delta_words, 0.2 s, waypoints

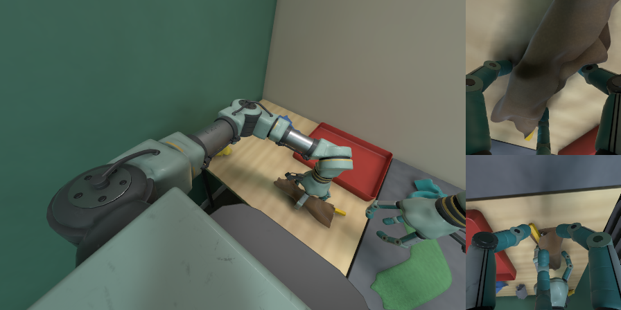R 423 471 133, -15 98 14, -97 -12 -21, 40, tips 0 -28 147, 24 14 147, -24 14 147. L 278 575 263, 0 100 0, -28 0 96, 94, tips 0 56 147, 47 -27 147, -48 -27 147. Base. Camera 591, 0 77 64, 100 0 0

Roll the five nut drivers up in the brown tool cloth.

R open 1t500500500i500500500m500500500 L left 1 close 1t500499500i500500500m500500500 B500500500
